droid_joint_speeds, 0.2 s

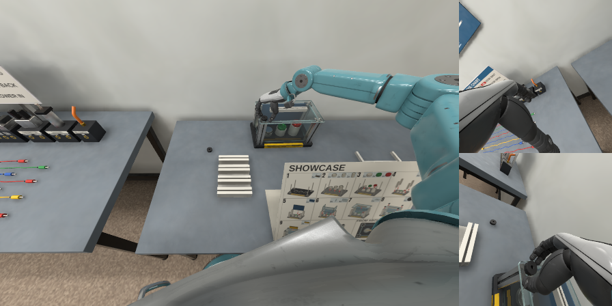R joints 89 60 -96 82 94 -42 -9, 576 -353 964, -1 -1 -100, 88 47 -1, 35, tips 15 22 124, 24 72 125, 6 72 125. L joints 66 70 -18 119 77 -104 34, 423 377 1213, 0 0 -100, -100 0 0, 96, tips 15 12 123, 21 -106 124, 4 -106 125. Torso joints 343. Base. Head -20 52. Camera 126 -26 1392, 58 -21 -79, -34 -94 0

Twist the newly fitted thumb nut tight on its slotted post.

[-0.37, -0.30, 0.67, -0.85, 1.09, -0.83, -2.36, 0.63, 0.000, 0.000, 0.000, 0.000, 0.000, 0.000, 0.000, 0.000, 0.000, 0.02, -0.01, 0.00, 0.00, 0.00, -0.01, 0.00, 0.00, 0.000, 0.000, 0.000, 0.000, 0.000, 0.000, 0.000, 0.000, 0.000, -0.004, 0.000, 0.000, 0.00, 0.00, 0.00]
